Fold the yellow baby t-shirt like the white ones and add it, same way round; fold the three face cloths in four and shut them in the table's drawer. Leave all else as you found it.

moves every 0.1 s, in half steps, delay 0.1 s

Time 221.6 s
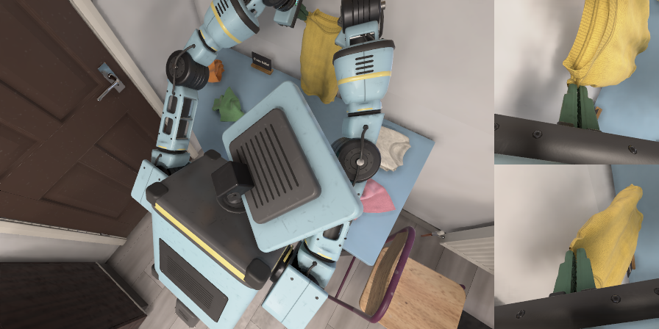C567 R568631405529574561446565446003e549631306 L535631429550574545464565433002e445629381

R514512517511502489500 L514514517513496493500
R509514511509502491500 L507514509511498493500
R504518504506502495500e531508489 L500518504
R500526500 L498524500
R500532498 L498532498
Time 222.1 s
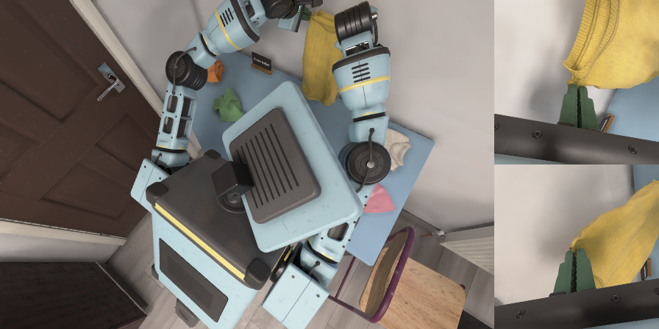C567 R571635409536566566451573453003e557635305 L538635433553566553469573439002e443632384

R500536496 L498536498
R496538496 L498538496e479510510
R495540494 L495538494
R493538491498500500500 L493538491500502502500
R491540487496500500500 L491540489500504504500
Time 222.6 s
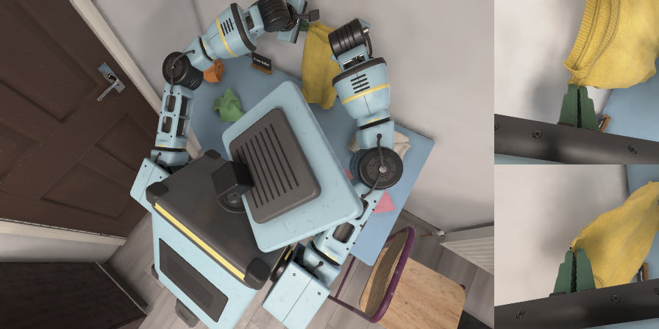C567 R570644408536566566451573453003e564639302 L537644432553566553469573439002e438636388

R486540481496500502500 L486538481501506506500
R482540476496498502500 L480538474501506508500
R479538468494498503500e528508479 L477540468499504508500
R475540464494500503500e526506480 L473540464499504506500
R470540460494500503500e526508480 L471540462501506506500
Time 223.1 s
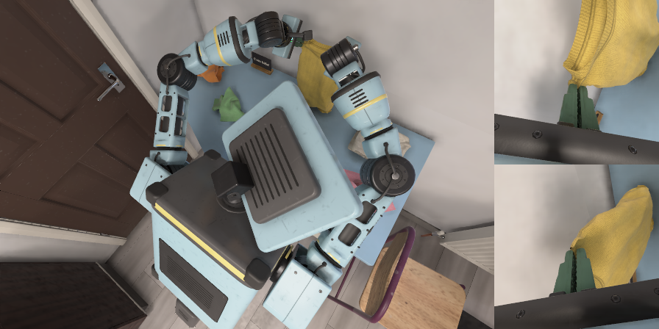C567 R566655402534569564450571450003e572643299 L533655426551569551463572441002e432639391

R468542461 L468540461501506506500
R470542458494500503500 L468542459499504508500
R470542458 L470542458499504508500e470504503
R470540460494498503500 L470542460499506508500e472504502
R473540464 L473536464499506506500e478504502
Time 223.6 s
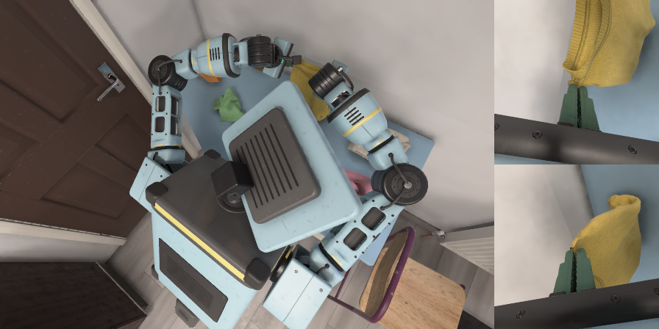C567 R558666391533572562449568448003e579646294 L525666416549572549456569443002e422642393

R484524477 L482524479e486508503
R495510492498500500500 L495508492500500502500e496502500
L500502500
hold
hold
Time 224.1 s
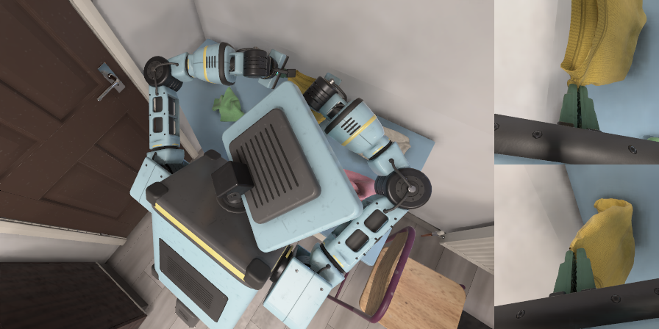C567 R554672386532574560449566446003e581648292 L521672411548574548452567444002e419643393

hold
hold
hold
R489518485496500502500 L489516485498504504500
R477536470492500505500 L477534470497506508500
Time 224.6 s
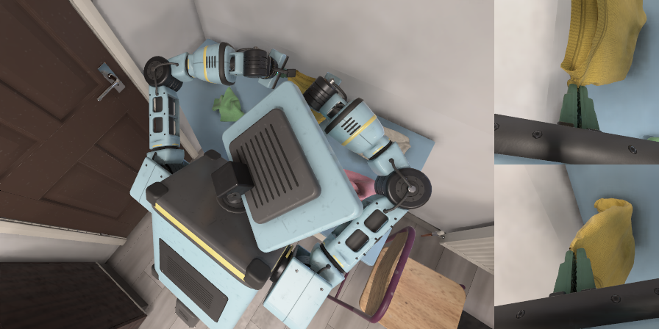C567 R554672386532573560449566446003e581648292 L521672411548574548452567444002e419643393

R473544462490500505500 L473544462495508510500
R473544462488498505500 L472544460495508512500
R473544462488498505500e508510495 L473544462495508512500
R473544462490500505500e508510495 L473546462495508510500
R472544460490500505500e506512497 L471544462495508510500
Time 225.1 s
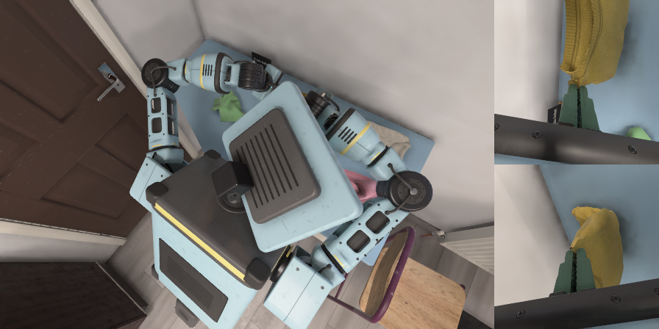C567 R547682377528579554447560440003e583652291 L514682401544580542443561445002e415646394

R473546462489498507500e506512497 L471544462495508512500
R473544462489498507500e506518499 L473542462495506512500
R473540462490498505500e506518499 L473542464495506510500
R473542464490498505500e504514500 L473542464495508510500
R473540466488500505500e502512502 L473540464495508512500
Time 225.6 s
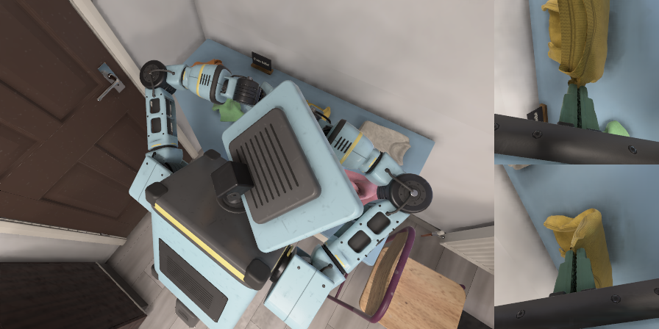C567 R540694367523585547444551435003e585656290 L507694391539585535433552447002e412648395

R475538464488500505500 L473538464495508512500
R475538464489498507500 L475538466493508511500
R475540466489498507500 L475540466491508511500e492508503
R475540466489498507500 L475540466491508511500e498504500
R475538466489500507500 L475538466493508511500
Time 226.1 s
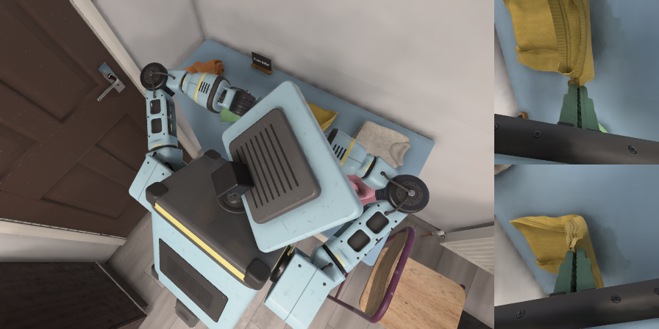C567 R533704357517590539443542429003e586660291 L499705381532591527425542449001e411651396

R475536466489500507500 L475536466493508511500
R475536468489498507500 L475534468491508511500
R477534468489498507500 L475534470491508511500
R479530470489498507500 L477530472493508511500
R479528472489498507500 L479528472493508509500
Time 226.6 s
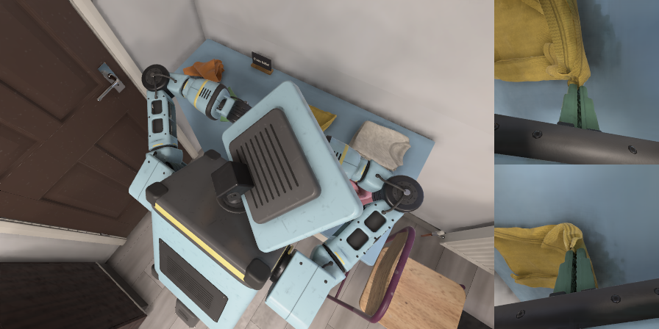C567 R526714348511595530441530425003e586666292 L493714373525595518418531452001e410654396

R480524474491500507500 L482524474493506509500
R482522476492500505500 L482522476493504507500
R484520477492500505500 L482520476494504505500
R484520477492500505500 L482520478494502505500
R484520479494498505500 L484518479494502505500e500500500
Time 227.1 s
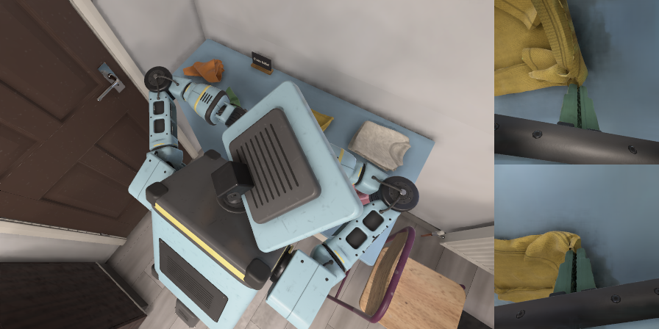C567 R521721341506597522440521423003e586671293 L488721365519597511413522455001e411657397

R484518479494498505500 L486518481494502505500
R486514481494500505500 L486514481494504505500
R486514481492500505500 L486514481494504505500
R488512483492500505500 L486512483494502505500
R491510485494500505500e498502500 L489510485495502507500
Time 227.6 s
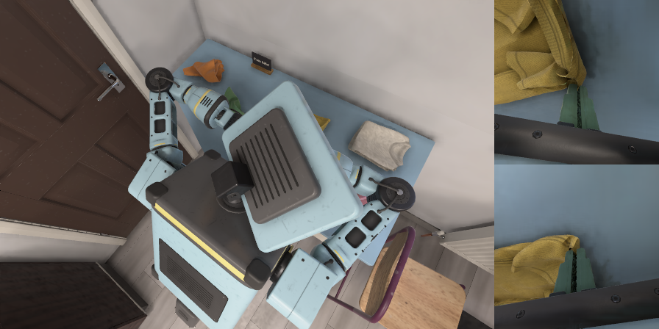C567 R517725336501599516440514421003e585674293 L484725360516599506412517456001e411659397

R493506491 L493506491
hold
hold
hold
hold
R500506496498498500500 L498506498498500500500
